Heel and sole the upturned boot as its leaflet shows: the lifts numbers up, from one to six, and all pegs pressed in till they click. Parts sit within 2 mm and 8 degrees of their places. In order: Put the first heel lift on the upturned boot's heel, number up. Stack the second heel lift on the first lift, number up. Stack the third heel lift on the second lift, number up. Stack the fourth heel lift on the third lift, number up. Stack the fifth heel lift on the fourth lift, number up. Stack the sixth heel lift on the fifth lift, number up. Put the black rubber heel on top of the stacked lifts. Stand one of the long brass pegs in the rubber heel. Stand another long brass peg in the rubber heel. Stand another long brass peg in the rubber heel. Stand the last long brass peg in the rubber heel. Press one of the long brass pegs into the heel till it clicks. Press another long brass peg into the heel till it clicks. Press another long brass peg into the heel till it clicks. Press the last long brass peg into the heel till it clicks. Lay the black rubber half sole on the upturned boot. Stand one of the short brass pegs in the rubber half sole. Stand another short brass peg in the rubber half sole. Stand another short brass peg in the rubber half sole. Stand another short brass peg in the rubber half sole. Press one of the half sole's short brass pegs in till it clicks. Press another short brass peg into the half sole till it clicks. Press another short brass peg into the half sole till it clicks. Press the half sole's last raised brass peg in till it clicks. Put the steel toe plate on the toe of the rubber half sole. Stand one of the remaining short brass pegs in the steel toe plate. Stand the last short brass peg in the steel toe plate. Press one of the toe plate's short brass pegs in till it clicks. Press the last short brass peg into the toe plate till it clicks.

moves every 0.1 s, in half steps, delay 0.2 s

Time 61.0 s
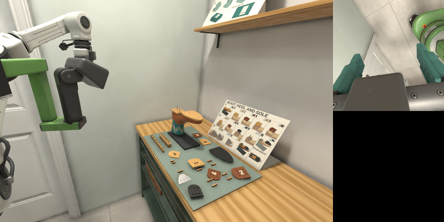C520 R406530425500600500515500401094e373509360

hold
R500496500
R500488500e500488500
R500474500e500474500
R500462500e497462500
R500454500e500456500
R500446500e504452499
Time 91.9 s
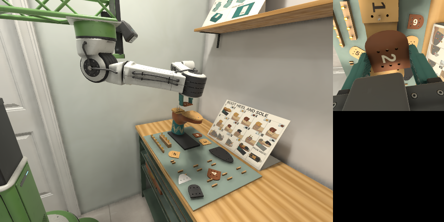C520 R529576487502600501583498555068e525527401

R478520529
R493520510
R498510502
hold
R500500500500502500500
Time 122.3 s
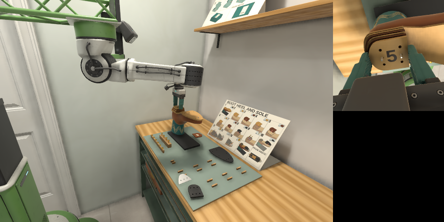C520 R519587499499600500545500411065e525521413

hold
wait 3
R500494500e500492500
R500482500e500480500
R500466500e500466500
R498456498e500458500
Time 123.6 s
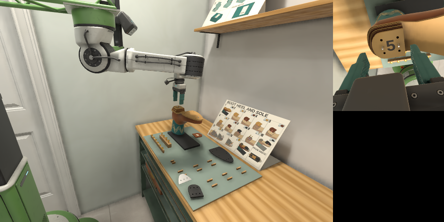C520 R519577499500600500545501411074e525511413

hold
hold
R522494497500488500500
R550492495500472500500
R584496491500454500500
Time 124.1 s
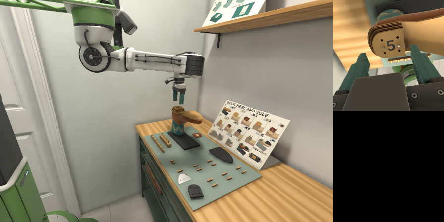C520 R520577499499600500546501411074e525511413

R604506490500436498500e500496496
R608532490500424498500e498506506
R596564491500416498500e497522518
R572594494500420500500
R550610495500426498500
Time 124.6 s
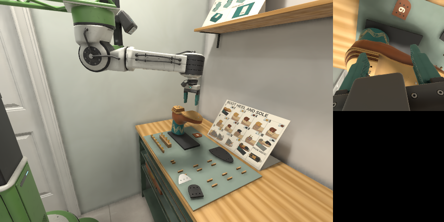C520 R543581497500600500584500447074e525511413

R532620498500430498500e486558529
R528620498502434498500e484558533
R524612499502440498500e480558531
R520600497500446498500e478552533
R514572499500460498500
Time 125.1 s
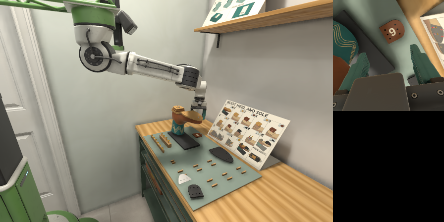C520 R555610496499600500600501509074e522524420

R508546502500476498500
R504522500500488498500
hold
hold
hold
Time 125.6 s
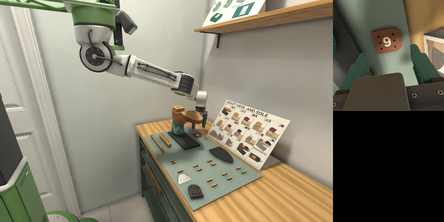C520 R558624495500600500594500534074e517533427

R500524500
R500548500
R498558502500500502500
R498552502
R498542500
R500528500
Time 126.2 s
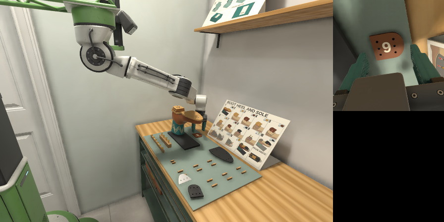C520 R558632496500600500594500534074e514538430

R500514500
R500506500502500500481
R500502500
hold
hold
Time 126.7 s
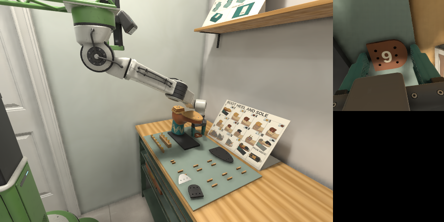C520 R558639496500600500594500534074e511543434

hold
hold
R500494500500500500490
R498476500500496500500e515480487
R496450500500488500500
